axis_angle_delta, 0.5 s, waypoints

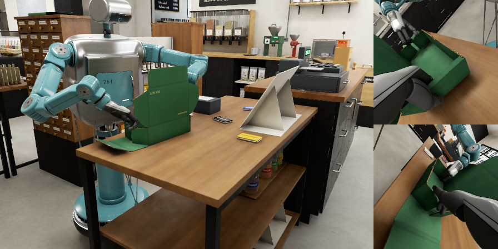R 524 -164 48, 20 1 -98, 15 99 4, 0, tips 65 95 79, 22 70 99, 5 72 105. L 515 126 26, -3 26 -97, -12 96 26, 4, tips 15 -37 124, 21 -56 124, 4 -57 122. Base. Camera 1520 -668 425, -73 61 -30, 64 77 0

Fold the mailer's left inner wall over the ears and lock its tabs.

right position: -0.1 -0.1 -1.8; rotation: -0.84 0.55 0.06 3.0; thumb: 0.0 0.0 0.0; index: 0.1 0.1 0.2; middle: 0.0 0.7 0.6
left position: 0.2 -0.2 -0.4; rotation: 0.99 0.13 0.00 9.3; gripper: 0.0; thumb: 0.4 -2.5 -1.1; index: 0.0 1.2 -0.5; middle: 0.0 0.3 -0.1
base: 0.0 0.0 0.0
